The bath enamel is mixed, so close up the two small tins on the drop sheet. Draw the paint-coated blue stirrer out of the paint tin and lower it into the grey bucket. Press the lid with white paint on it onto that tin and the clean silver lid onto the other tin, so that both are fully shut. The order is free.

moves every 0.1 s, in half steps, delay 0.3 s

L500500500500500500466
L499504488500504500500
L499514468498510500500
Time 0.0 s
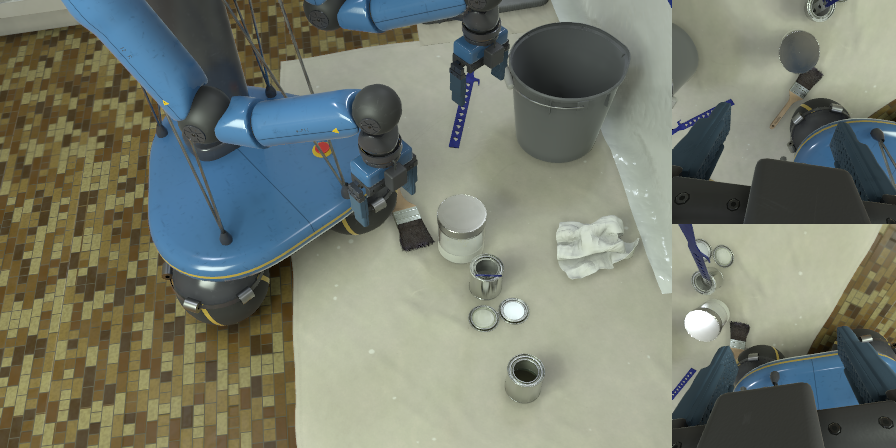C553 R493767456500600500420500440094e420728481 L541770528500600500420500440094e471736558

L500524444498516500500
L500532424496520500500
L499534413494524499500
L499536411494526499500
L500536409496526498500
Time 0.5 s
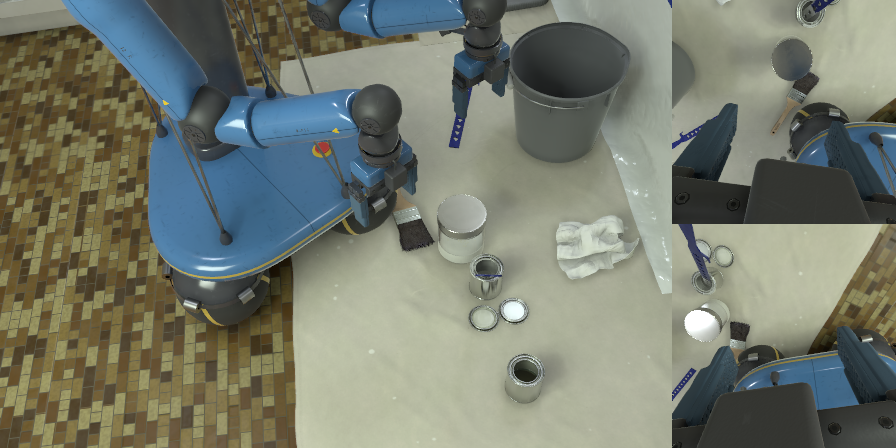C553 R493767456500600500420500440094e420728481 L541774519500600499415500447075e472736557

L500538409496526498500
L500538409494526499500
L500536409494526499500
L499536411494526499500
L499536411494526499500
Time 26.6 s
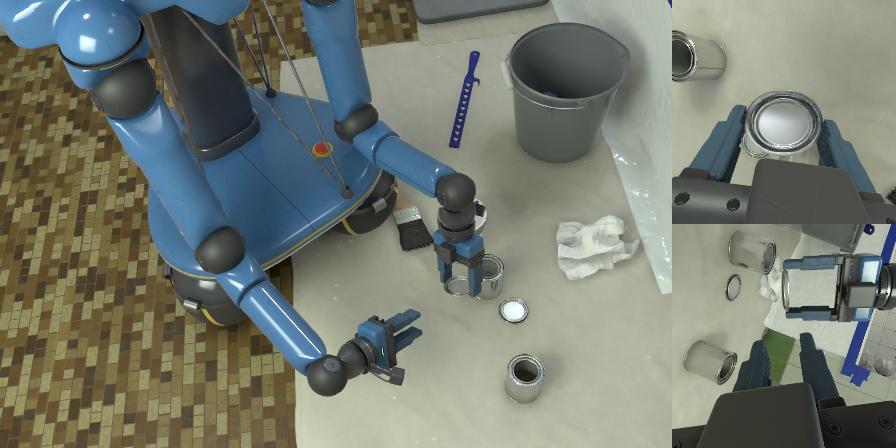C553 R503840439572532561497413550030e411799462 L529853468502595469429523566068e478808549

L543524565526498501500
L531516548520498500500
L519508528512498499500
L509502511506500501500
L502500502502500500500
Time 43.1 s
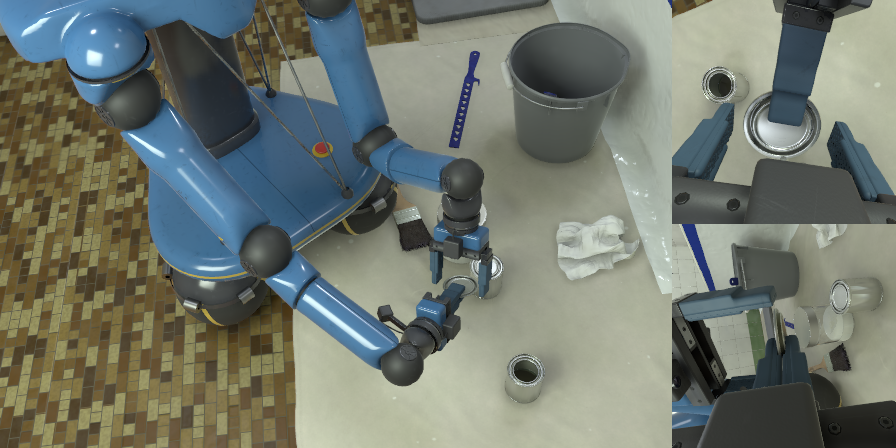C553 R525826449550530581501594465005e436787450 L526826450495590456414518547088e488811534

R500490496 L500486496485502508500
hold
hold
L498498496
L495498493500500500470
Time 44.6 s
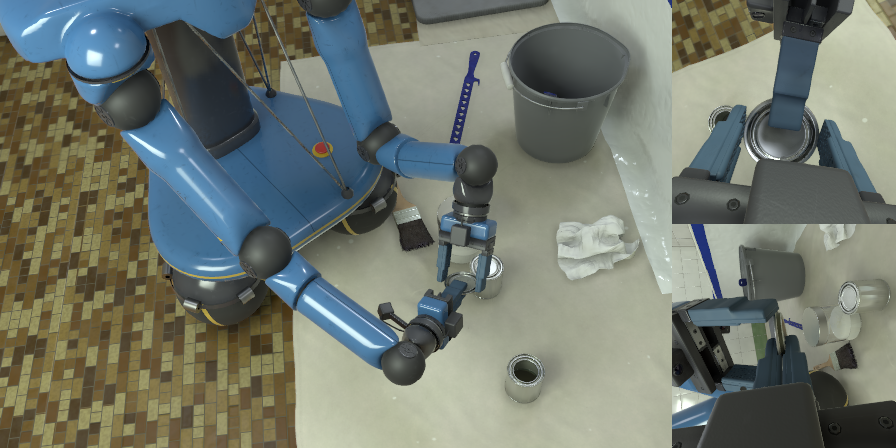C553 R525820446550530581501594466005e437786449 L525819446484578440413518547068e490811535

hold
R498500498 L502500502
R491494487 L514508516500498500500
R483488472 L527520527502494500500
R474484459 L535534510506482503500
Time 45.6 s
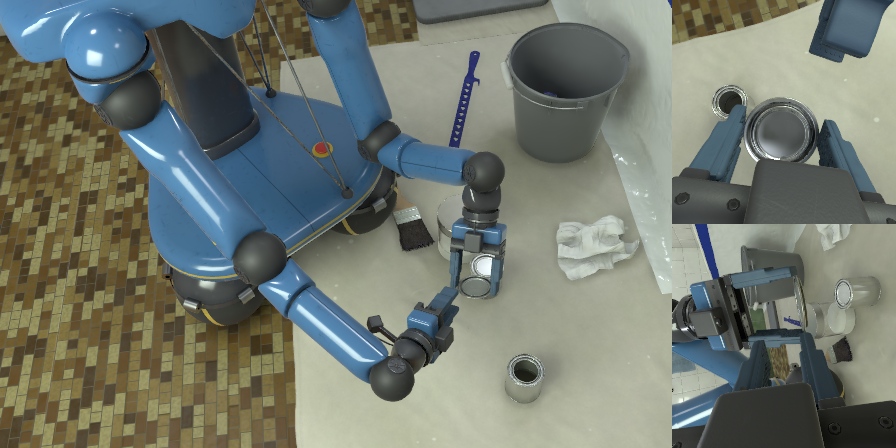C553 R520816437550529581500594466030e435784445 L533827447490581442407513534068e490811536

L535544472512466505500
R500498502 L535544474510466505500
L535544474510466505500
L533546473511466507500
L533544471512466505500
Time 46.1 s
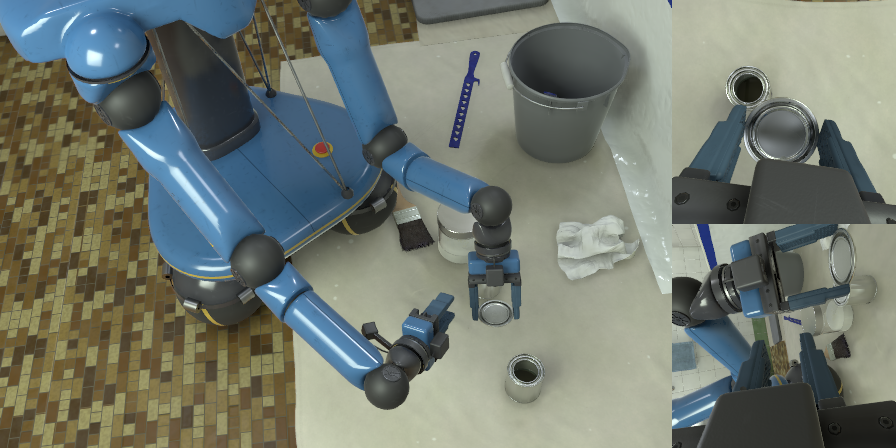C553 R518815434550530581500594466030e434782442 L543840439503586450400505503068e493809530

L533544473512466505500
L533544473510466505500
L533542475510468505500
L526534481508474505500
L518522486506482503500
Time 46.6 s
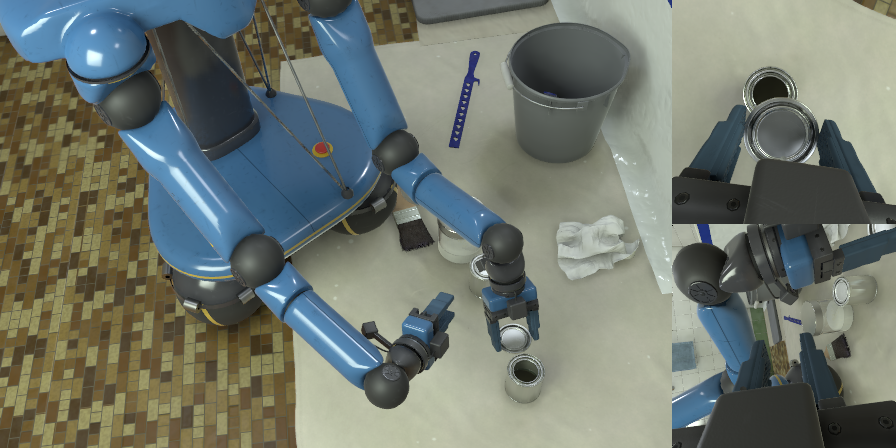C553 R518815434550530581500594466030e434783442 L553854431512592462404501471068e498803520

L509512493
hold
L500500500500500500500
L500498500
hold
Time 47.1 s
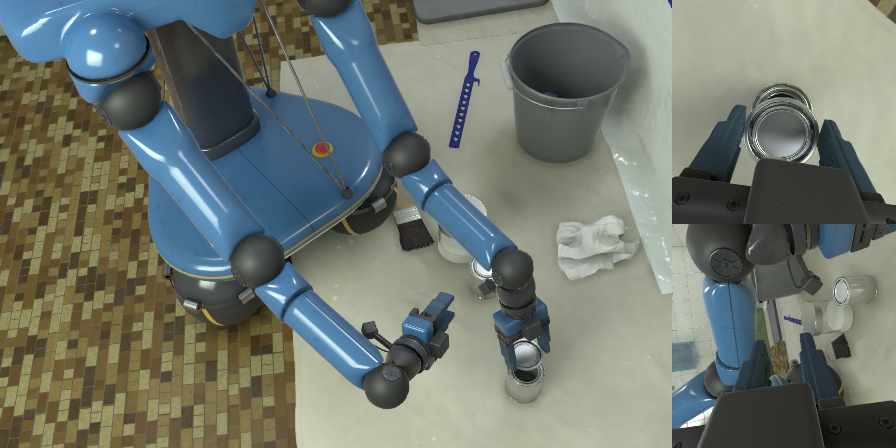C553 R518815434550530581500594466030e434783442 L558861427516594469411500454068e504795510

hold
L502518496
L505536490
L505540488
L505534490
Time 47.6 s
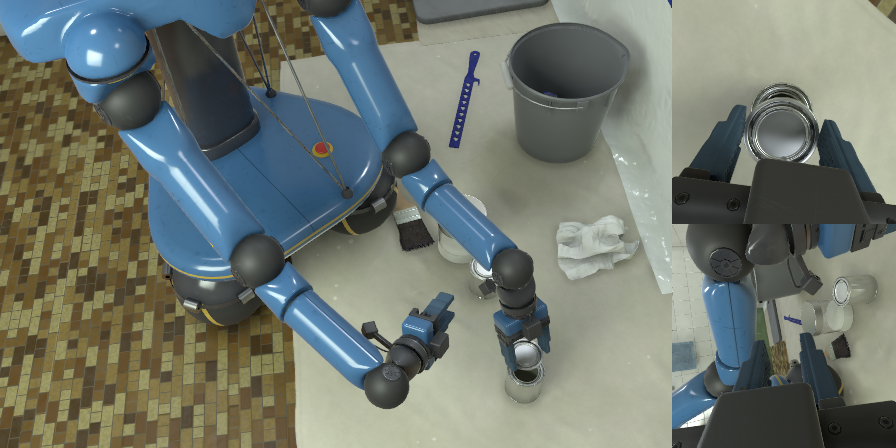C553 R518815434550530581501594466030e434783442 L558861427516594469411500454068e504795510

L503528494
L500520498
L500510500
hold
hold
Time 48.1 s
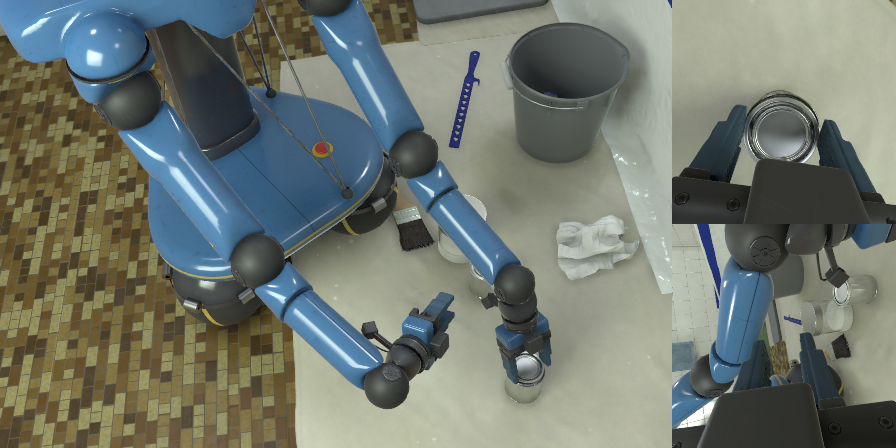C553 R518815434550530581500594466030e434783442 L559871424516594469411500454068e507789505

hold
L500500500500500500511
hold
hold
hold
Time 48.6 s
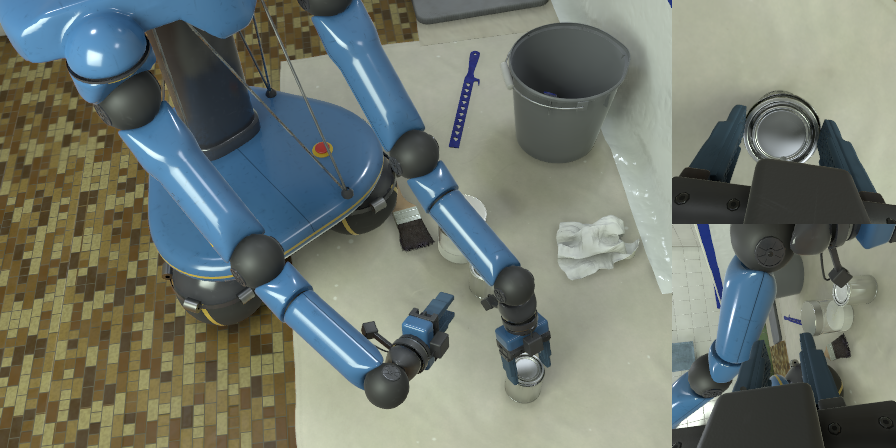C553 R518815434550530581500594466030e434783442 L559872425516594469411500454068e508788504

hold
hold
L500496500
L500488500
L500484500
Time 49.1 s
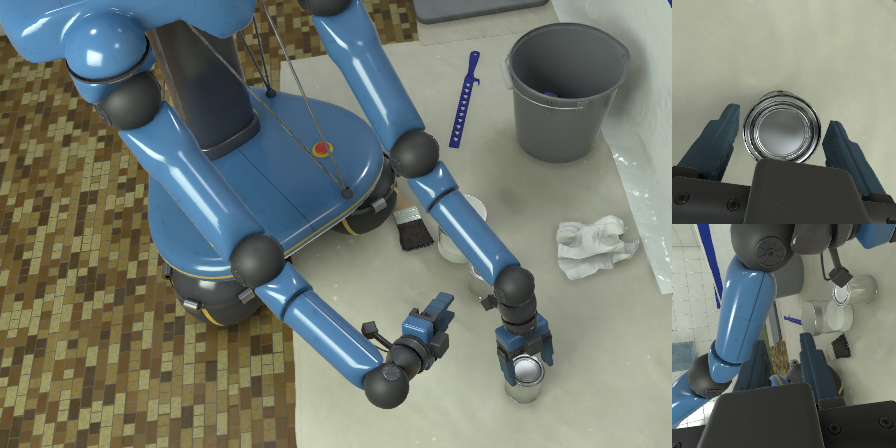C553 R518815434550530581500594466030e434783442 L559872425516594469411500454079e508788504

L500488500
hold
hold
L500500500500500500461
L500498500
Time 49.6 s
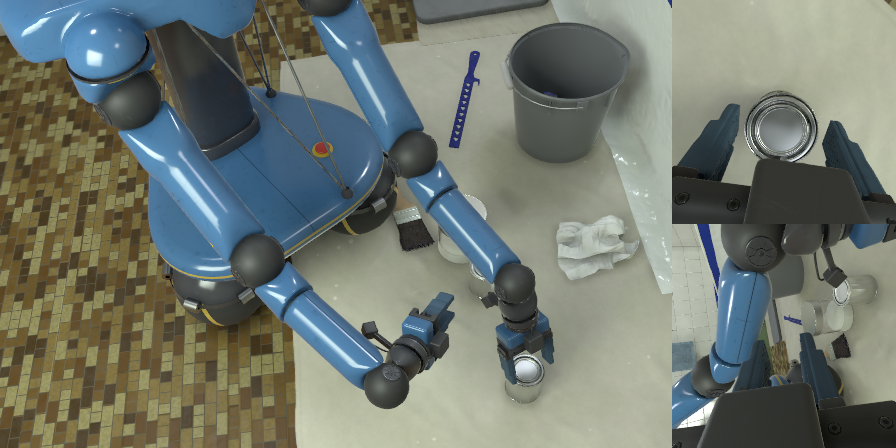C553 R518815434550530581501594466030e434783442 L559869424516594469411500454079e507790505

hold
hold
hold
hold
L500500500
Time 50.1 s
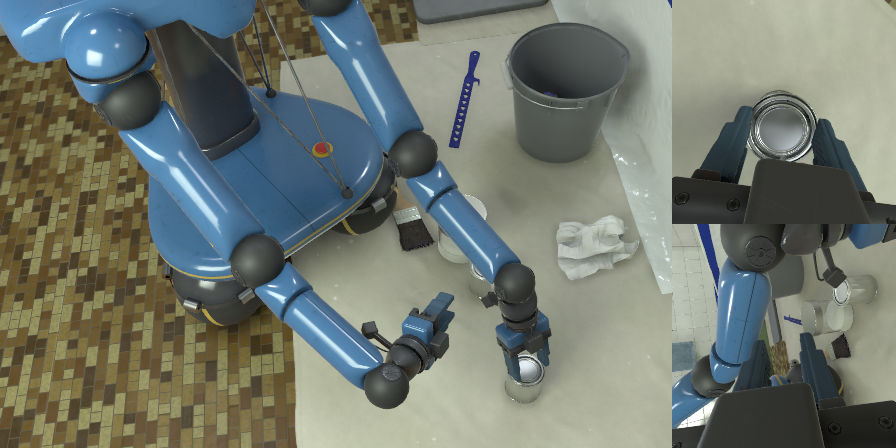C553 R518815434550530581500594466030e434783442 L559869424516594469411500454050e507790505

L500508498
L500518496
L495536506
L491546513
L490546517
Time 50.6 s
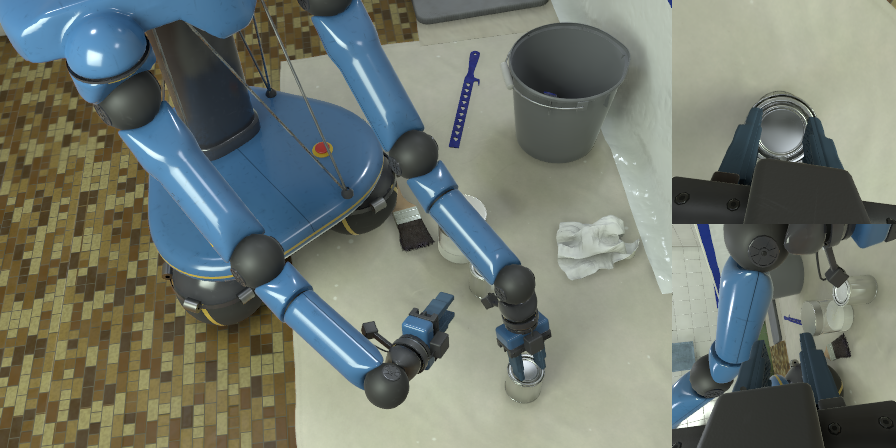C553 R518815434550530581500594466030e434783442 L559871424516594469411500454040e507789505

hold
hold
L488544519
hold
hold
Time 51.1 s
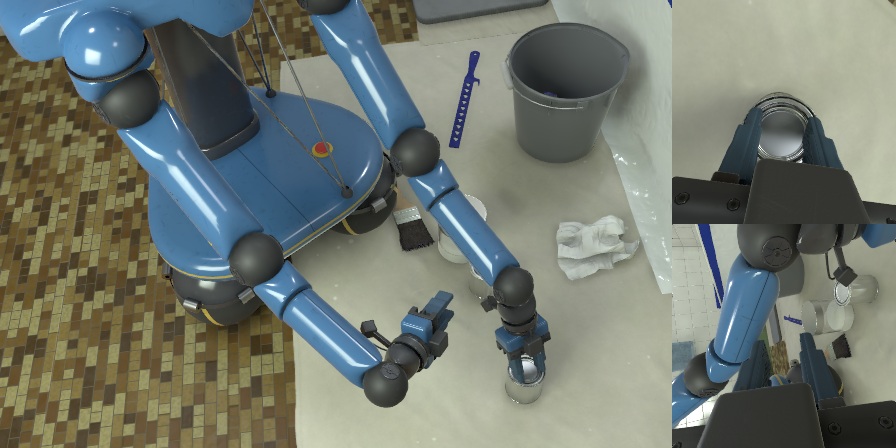C553 R518814434550530581501594465030e434782442 L559872424517593468411500455040e508787503

L488550517
L488554519
hold
L486554523
hold
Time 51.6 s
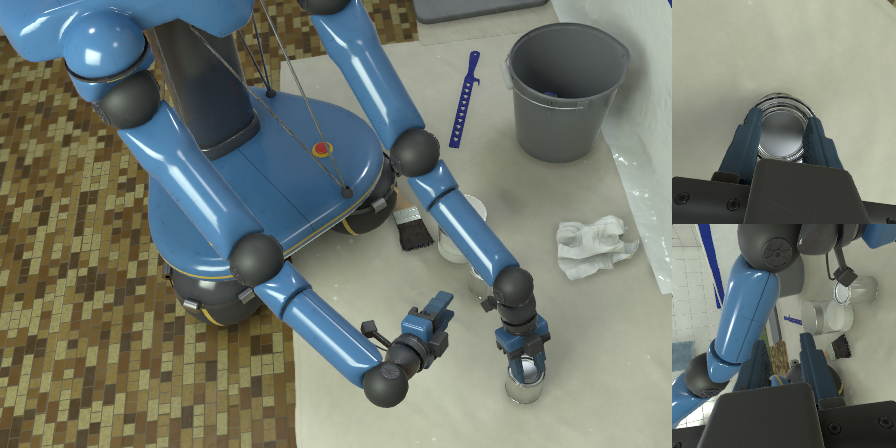C553 R518814434550530581501594465030e434782442 L559872424517593468411500455040e508787503

hold
R497496490500500502540 L493518511
R492486483500500502540 L498482504
R490480481500500500540 L502456496
R488472481500500498540 L505434494
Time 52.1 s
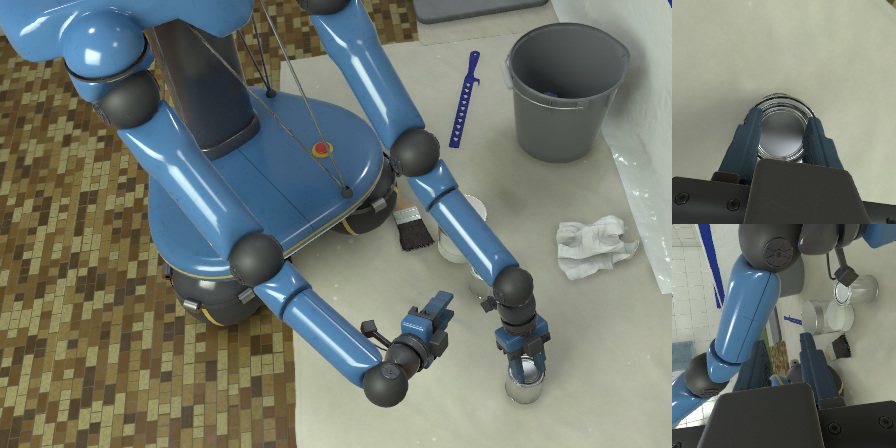C553 R518814434550530581501594465030e434783442 L559872424517593468411500455040e508787503

R486472480500500500540 L502434500
R488476481500500500540 L500436500500500500540
R490476483500500500537 L500444500500500500540
R490478485 L500452500500500500540
R493488489 L500466500500500500540
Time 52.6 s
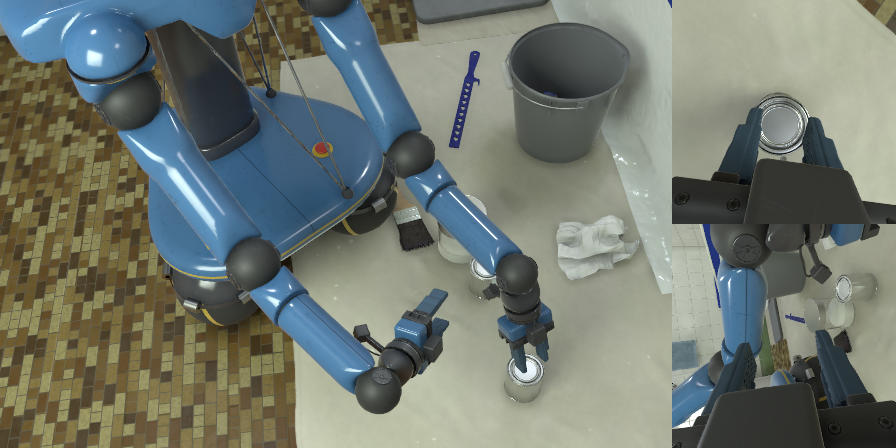C553 R515808428550530581500594465064e432782440 L559859424516594469411500455040e506792507

L500476500500500500540
L500488500500500500540
L500496500500500500528
hold
hold
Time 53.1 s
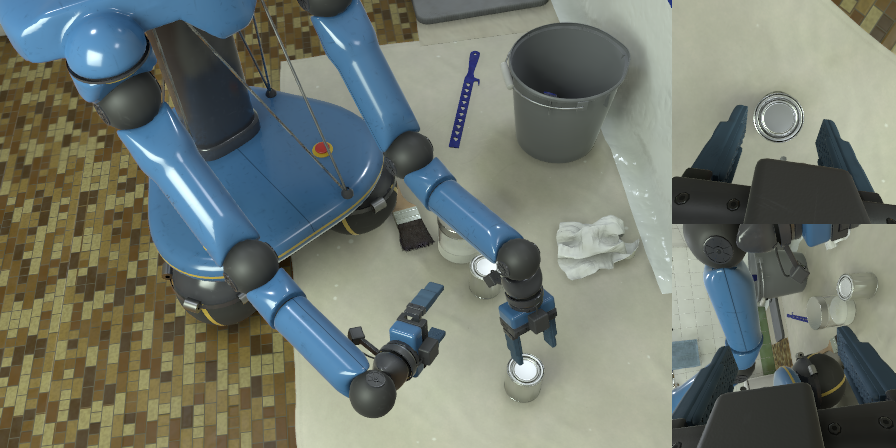C553 R513804425550530581500594465094e432781438 L559848424516594469411500455073e505793508

R500500502
hold
hold
hold
hold
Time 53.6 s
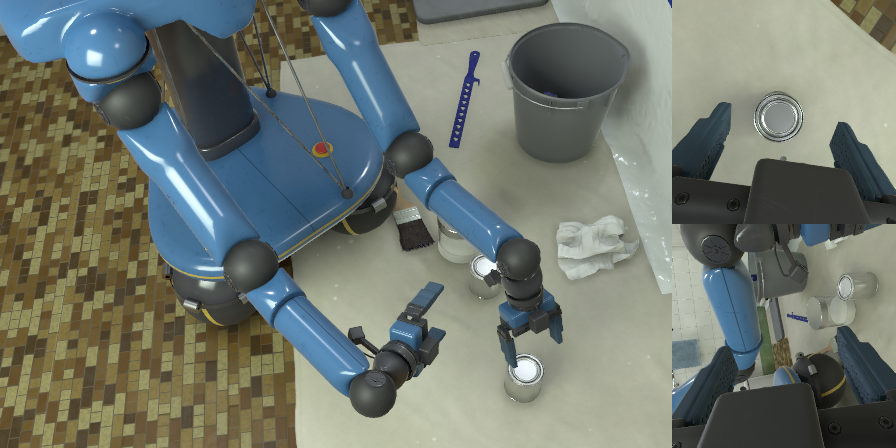C553 R513805426550530581500594465094e432781439 L559848424516594469411500455094e505793508

hold
hold
hold
hold
hold
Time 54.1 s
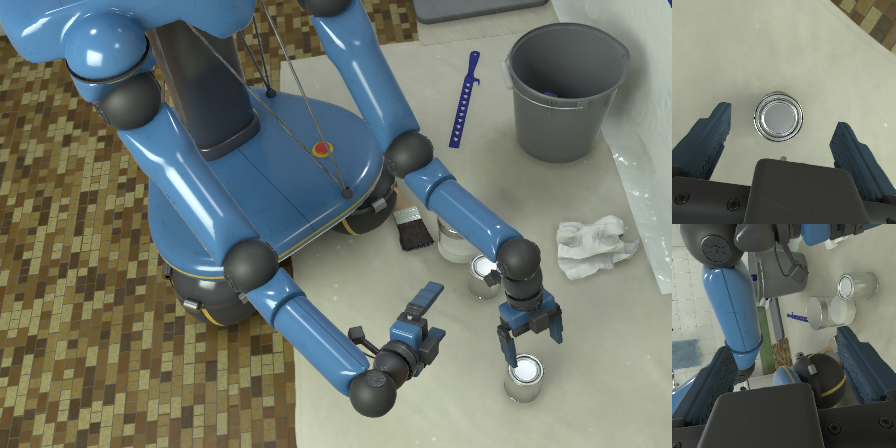C553 R513805426550530581500594465094e431781439 L559848424516594469411500455094e505793508

hold
hold
hold
hold
hold
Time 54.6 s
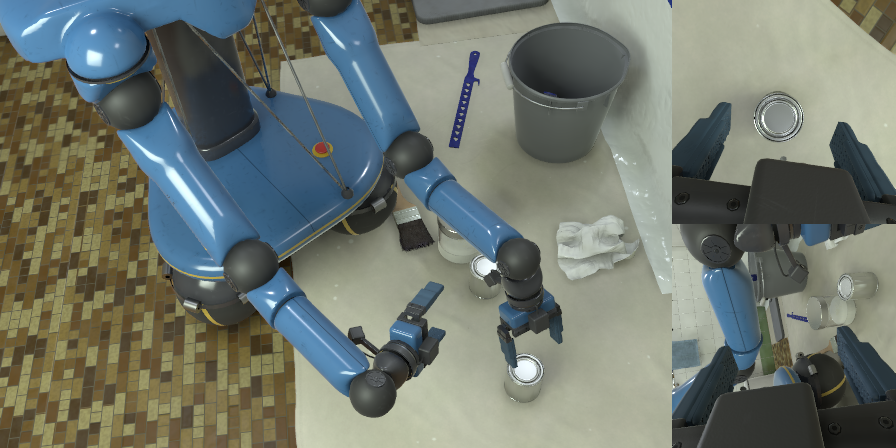C553 R513805426550530581500594465094e431781439 L559848424516594469411500455094e505793508

hold
hold
hold
hold
hold
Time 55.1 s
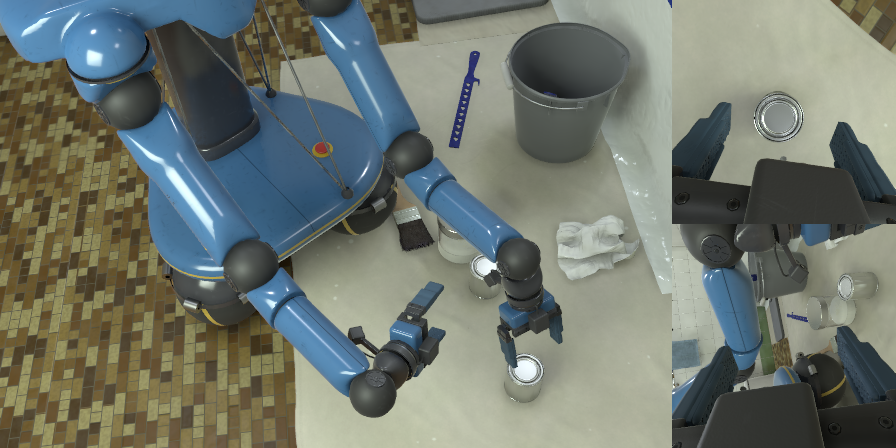C553 R513805426550530581500594465094e431781439 L559848424516594469411500455094e505793508

done
